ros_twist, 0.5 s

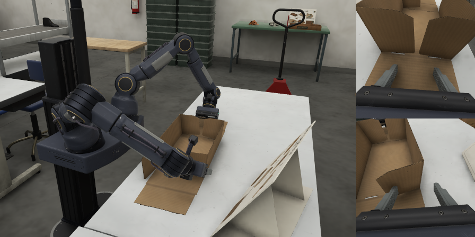R 566 -130 60, 5 82 -57, 100 -5 1, 80. L 446 270 17, 11 -82 -56, -99 -13 0, 80. Base. Camera 878 -1022 684, -37 83 -41, 91 41 1

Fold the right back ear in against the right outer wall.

right_twist: {linear: {x: 0.008, y: 0.145, z: -0.011}, angular: {x: -0.01, y: 0.00, z: 0.24}}
right_gripper: {position: 0.022}
left_twist: {linear: {x: 0.000, y: 0.001, z: 0.000}, angular: {x: 0.00, y: 0.00, z: 0.00}}
left_gripper: {position: 0.080}
cmd_vel: {linear: {x: 0.000, y: 0.000}, angular: {z: 0.000}}
